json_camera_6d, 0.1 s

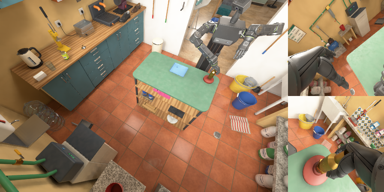R 808 -276 1393, -2 51 86, 95 27 -14, 55, tips 12 5 105, 18 73 105, 3 73 106, -10 74 103, -23 75 92. L 794 -359 1037, 0 52 85, 52 -73 44, 81, tips 13 10 103, 18 -89 104, 3 -90 105, -11 -90 102, -24 -88 86. Base. Camera 2045, 0 -52 -85
{"right": {"position": [0.808, -0.276, 1.393], "rotation": [0.298, -0.816, 0.495, 0.954, 0.265, -0.137], "gripper": 0.055, "thumb": [0.012, 0.005, 0.105], "index": [0.018, 0.073, 0.105], "middle": [0.003, 0.073, 0.106], "ring": [-0.010, 0.074, 0.103], "little": [-0.023, 0.075, 0.092]}, "left": {"position": [0.794, -0.359, 1.037], "rotation": [-0.856, -0.443, 0.268, 0.517, -0.731, 0.445], "gripper": 0.081, "thumb": [0.013, 0.010, 0.103], "index": [0.018, -0.089, 0.104], "middle": [0.003, -0.090, 0.105], "ring": [-0.011, -0.090, 0.102], "little": [-0.024, -0.088, 0.086]}, "base": [0.000, 0.000, 0.000]}

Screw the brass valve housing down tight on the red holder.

{"right": {"position": [0.809, -0.277, 1.393], "rotation": [-0.255, -0.828, 0.499, 0.967, -0.218, 0.132], "gripper": 0.055, "thumb": [0.013, 0.005, 0.105], "index": [0.018, 0.073, 0.105], "middle": [0.003, 0.074, 0.106], "ring": [-0.010, 0.074, 0.102], "little": [-0.023, 0.074, 0.092]}, "left": {"position": [0.795, -0.358, 1.037], "rotation": [-0.856, -0.443, 0.267, 0.517, -0.731, 0.445], "gripper": 0.081, "thumb": [0.013, 0.010, 0.103], "index": [0.018, -0.089, 0.104], "middle": [0.003, -0.090, 0.105], "ring": [-0.011, -0.090, 0.102], "little": [-0.024, -0.088, 0.086]}, "base": [0.000, 0.000, 0.000]}
